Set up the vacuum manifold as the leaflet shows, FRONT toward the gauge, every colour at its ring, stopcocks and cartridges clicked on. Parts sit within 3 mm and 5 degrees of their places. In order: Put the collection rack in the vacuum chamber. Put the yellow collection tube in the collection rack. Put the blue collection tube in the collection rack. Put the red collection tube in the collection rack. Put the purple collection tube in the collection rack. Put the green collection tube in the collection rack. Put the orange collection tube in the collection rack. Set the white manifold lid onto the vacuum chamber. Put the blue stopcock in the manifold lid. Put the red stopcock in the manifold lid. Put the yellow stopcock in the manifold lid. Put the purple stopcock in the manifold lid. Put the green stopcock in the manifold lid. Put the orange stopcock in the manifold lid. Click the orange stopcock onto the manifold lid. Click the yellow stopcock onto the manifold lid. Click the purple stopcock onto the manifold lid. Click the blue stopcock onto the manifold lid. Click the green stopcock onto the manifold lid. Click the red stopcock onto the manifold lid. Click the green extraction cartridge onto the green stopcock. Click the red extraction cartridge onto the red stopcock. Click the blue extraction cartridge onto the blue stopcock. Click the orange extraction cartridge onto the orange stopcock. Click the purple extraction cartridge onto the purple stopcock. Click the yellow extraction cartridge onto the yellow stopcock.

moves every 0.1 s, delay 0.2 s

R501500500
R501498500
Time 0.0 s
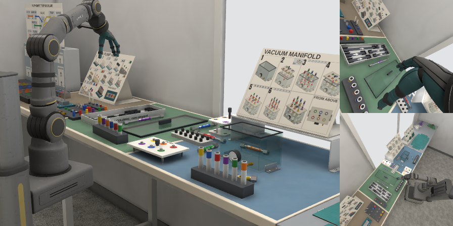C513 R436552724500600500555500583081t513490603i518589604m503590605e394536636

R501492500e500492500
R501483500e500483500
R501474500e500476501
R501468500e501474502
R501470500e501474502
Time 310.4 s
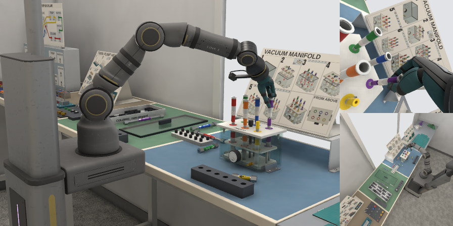C513 R583585634524596488560495580004t513526604i515548606m505537553e482526611

R501512500
hold
hold
R501506500
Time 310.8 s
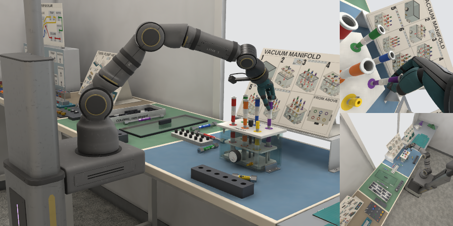C513 R583587634525596488560494580005t514526604i515548606m505538553e482526611

R501502500
R501500500
R500498500t503510498i501489496
R500498500t501503499i500496499
R500498500t499500500i500501500
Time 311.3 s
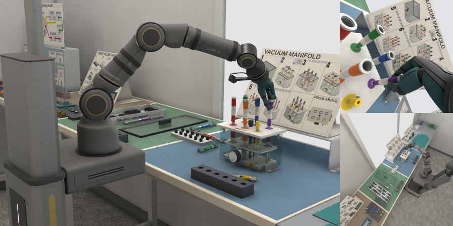C513 R583587634524596488560495580005t514526604i515548606m505538553e482526611

R500497500t499499500i500501500
R500496500t500498500i500502500
R501495500t500498500i500502500
R500493500t500495500i500507500m500500501
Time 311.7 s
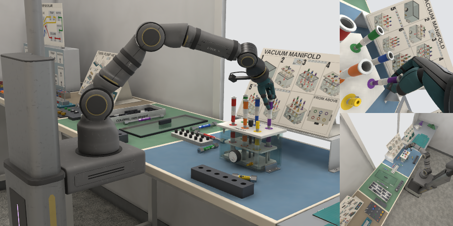C513 R583586634524596488560495580008t513524604i514551606m505538553e482526611

R500486500t499495500i499508499m500499504
R500477500t499500500i499503499m500499506
R498468504t500497500i499504499m500499506
R494464511t500499500i499503500m500500505
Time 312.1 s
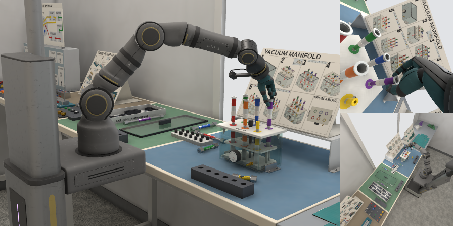C513 R583582634524596488560495580015t513520604i514557605m505537557e481525611

R486470525m500500502
R477480539m500500502
R467493553
R459503561
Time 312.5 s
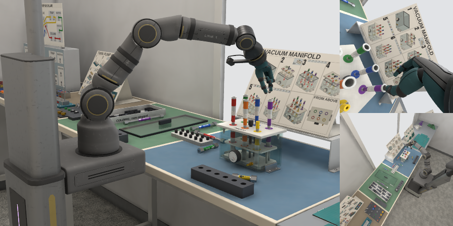C513 R579571641524596488560495580017t513519604i513560605m505536561e477522613

R454510565
R451512566500500501500
R449513564
R446512563
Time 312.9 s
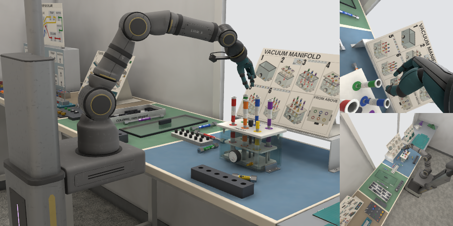C513 R565573663524596488560495580017t513519604i513560605m505536562e468518619

R444512560
R442512558
R440513556
R438512554
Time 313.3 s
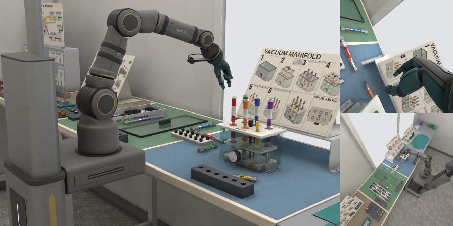C513 R547578684523596488560496580017t513519604i513560605m505536562e460516624

R436513551
R434512548e476501515
R432512546
R430512544501500501500
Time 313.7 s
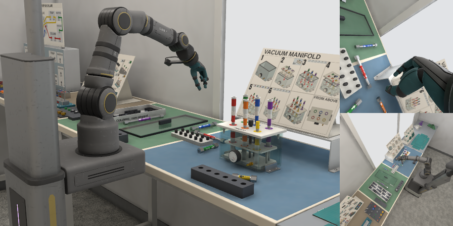C513 R525582703523596488560496580017t513519604i513560605m505536562e452515628

R429512541
R428512538
R426513535
R425512533
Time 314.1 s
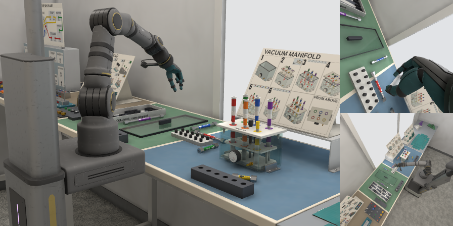C513 R501586718523597488560495580017t513519604i513560605m505536562e445516634

R424513530
R423512527
R422512524
R422512522
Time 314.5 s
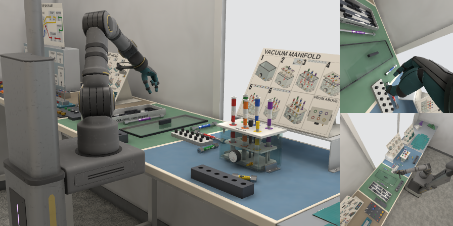C513 R475591730523597488560495580017t513519604i513560605m505536562e437519640

R422512520501501501500
R421513517
R422515514
R426520512
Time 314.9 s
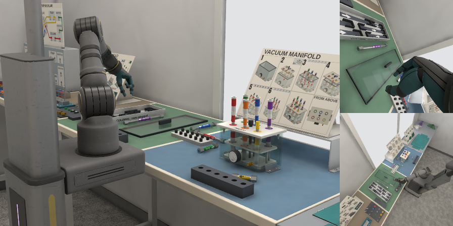C513 R448595738522597489561495579017t513519604i513560605m505536562e428525646

R440528508
R457535505
R477534502
R490528501
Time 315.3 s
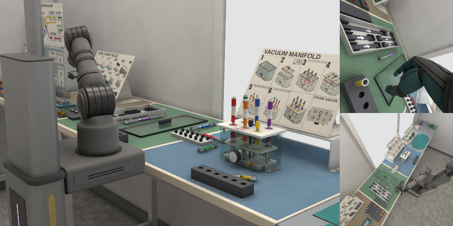C513 R426604742522597489561495579017t513519604i513560605m505536562e419534652

R498517500
hold
hold
hold
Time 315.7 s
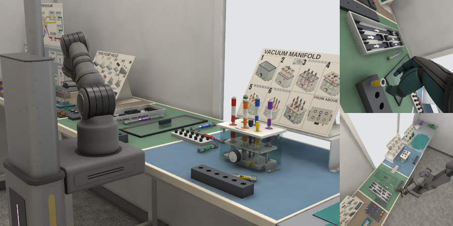C513 R423611742522597489561495579017t513519604i513560605m505536562e416537654

hold
hold
hold
R502499499
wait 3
R501507500
R501515500
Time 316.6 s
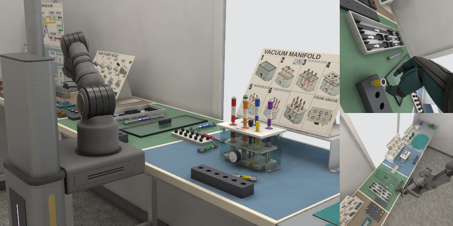C513 R423611742522597489561495579017t513519604i513560605m505536562e417537654

R501524500
R501528500
R501527500
R501523500
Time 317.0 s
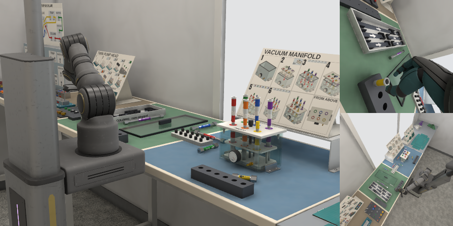C513 R423617742522597489561495579017t513519604i513560605m505536562e415540655

R501514499
hold
hold
Rt500502500i500497500
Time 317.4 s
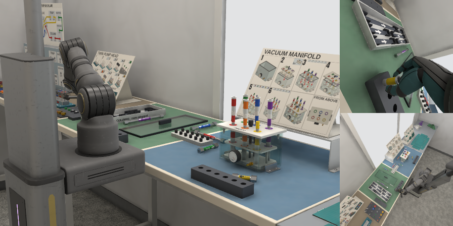C513 R423624742522597489561495579017t513519604i513560605m505536562e414542657

Rt500505500i500495500
Ri500495500
Rt500504500i500495500
Rt500503500i500495500
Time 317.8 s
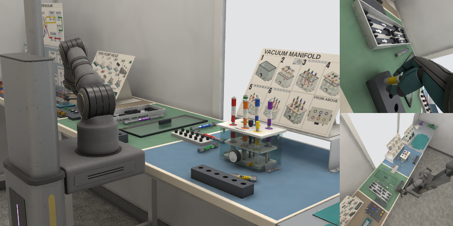C513 R423624742522597489561495579012t513522604i513556605m505536562e414542657

Rt500503500i500495500
Rt500503500i501495500
Rt500504500i501494500
Rt500502500i500497499
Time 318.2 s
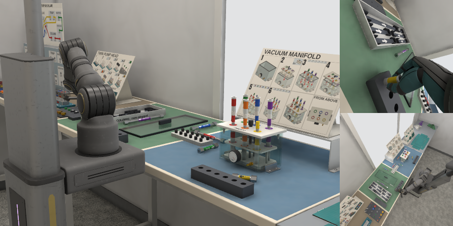C513 R423624742522597489561495579006t513525604i513551606m505536562e414542657

R501500500t501507498i501492497m500500499
Rt501512496i502488495m500500497
Rt501513495i502488495
R501498500t501514495i502487495m500500497
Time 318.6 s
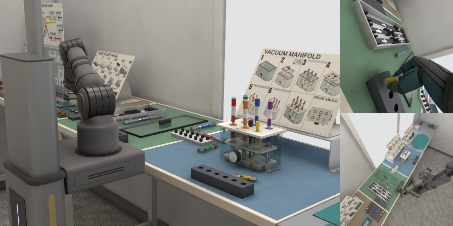C513 R423624742522597489561495579004t513526604i513549605m505536561e414542657

R501493500t501514496m500500497
R501486500
R501478499m500500497
R501474499
